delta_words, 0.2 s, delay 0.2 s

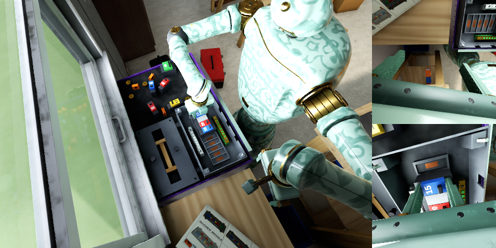R -2 823 409, 0 100 0, 92 0 39, 43. L 182 604 85, 2 100 0, -16 0 99, 110. Base. Camera 907, -7 91 40, 100 8 0

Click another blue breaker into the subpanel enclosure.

R left 1 down 10 close 10 L right 0 B500500500
